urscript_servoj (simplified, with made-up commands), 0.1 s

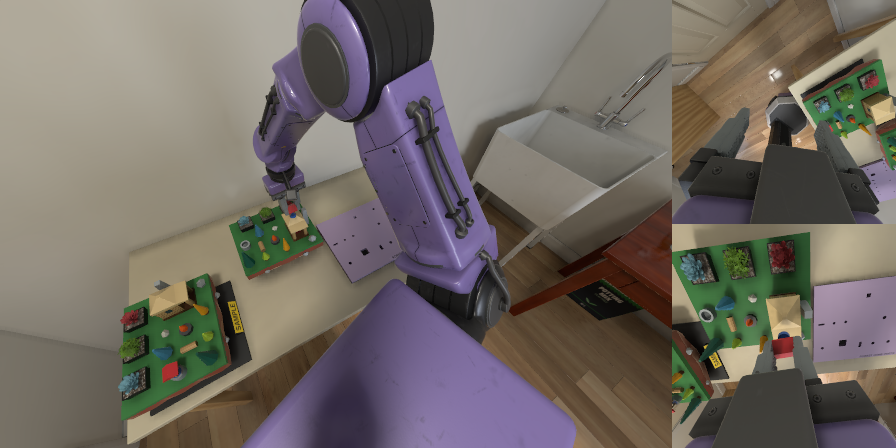R joints 147 -2 -5 104 20 -51 18, 501 -269 224, -1 -1 -100, -21 -98 1, 27. L joints 153 85 46 117 54 132 -167, 400 390 342, 0 0 -100, 50 -87 0, 94. Torso joints 830. Base. Head -45 53. Camera 102 -53 718, 42 -43 -80, -71 -70 0
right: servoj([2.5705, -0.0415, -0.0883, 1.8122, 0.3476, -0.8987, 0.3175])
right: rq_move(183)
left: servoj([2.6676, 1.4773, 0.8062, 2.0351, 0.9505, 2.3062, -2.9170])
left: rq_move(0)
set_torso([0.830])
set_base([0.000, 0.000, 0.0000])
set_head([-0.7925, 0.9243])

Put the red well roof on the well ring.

right: servoj([2.4999, -0.1429, -0.0089, 1.6758, 0.4209, -0.9646, 0.4793])
right: rq_move(255)
left: servoj([2.6676, 1.4774, 0.8064, 2.0350, 0.9515, 2.3059, -2.9167])
set_base([0.000, 0.000, -0.0003])
